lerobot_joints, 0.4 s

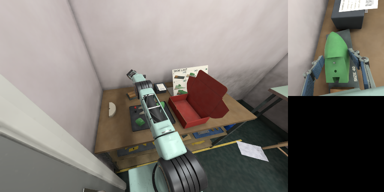R joints -5 78 0 35 -35 53 -88, 822 -60 871, 35 -44 -83, -90 -40 -17, 81. Torso joints 384. Base. Head -13 43. Camera 1 117 1526, 71 -16 -68, -22 -98 0
{"j1.pos": -5.3, "j2.pos": 77.5, "j3.pos": -0.5, "j4.pos": 34.6, "j5.pos": -35.1, "j6.pos": 53.0, "j7.pos": -87.9, "grip.pos": 59, "t1.pos": 384.3, "forward.pos": 0.0, "left.pos": 0.0, "turn_left.pos": 0.0, "pan.pos": -12.6, "tilt.pos": 43.0}

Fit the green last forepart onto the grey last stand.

{"j1.pos": -4.7, "j2.pos": 77.9, "j3.pos": 0.4, "j4.pos": 33.8, "j5.pos": -34.5, "j6.pos": 53.2, "j7.pos": -89.3, "grip.pos": 52, "t1.pos": 384.4, "forward.pos": 0.0, "left.pos": 0.0, "turn_left.pos": 0.0, "pan.pos": -12.6, "tilt.pos": 43.0}
